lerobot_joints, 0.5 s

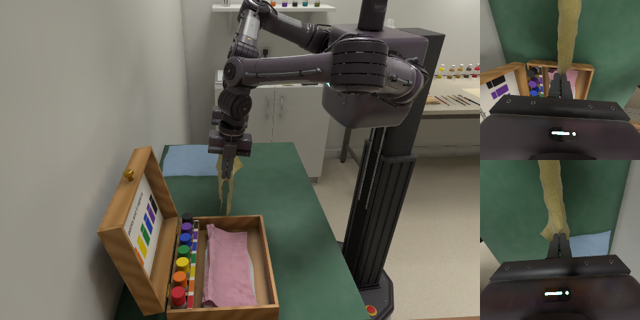R joints 114 8 -113 94 -70 15 93, 485 5 184, 11 -2 -99, 98 -15 11, 2. L joints 115 40 -118 103 -71 11 53, 512 183 185, 11 -2 -99, -98 15 -12, 2. Torso joints 735. Base. Camera 612 961 681, -15 -85 -50, -99 17 1
{"right_j1.pos": 113.5, "right_j2.pos": 8.3, "right_j3.pos": -112.5, "right_j4.pos": 93.6, "right_j5.pos": -70.1, "right_j6.pos": 15.4, "right_j7.pos": 93.5, "right_grip.pos": 2, "left_j1.pos": 115.4, "left_j2.pos": 39.7, "left_j3.pos": -117.5, "left_j4.pos": 103.3, "left_j5.pos": -70.7, "left_j6.pos": 10.8, "left_j7.pos": 53.5, "left_grip.pos": 2, "t1.pos": 734.9, "forward.pos": 0.0, "left.pos": 0.0, "turn_left.pos": 0.0}

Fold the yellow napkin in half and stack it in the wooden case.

{"right_j1.pos": 114.8, "right_j2.pos": 1.4, "right_j3.pos": -109.0, "right_j4.pos": 98.3, "right_j5.pos": -69.6, "right_j6.pos": 17.3, "right_j7.pos": 105.4, "right_grip.pos": 0, "left_j1.pos": 119.8, "left_j2.pos": 53.7, "left_j3.pos": -119.6, "left_j4.pos": 116.9, "left_j5.pos": -74.7, "left_j6.pos": 9.3, "left_j7.pos": 52.1, "left_grip.pos": 0, "t1.pos": 735.1, "forward.pos": 0.0, "left.pos": 0.1, "turn_left.pos": 0.0}
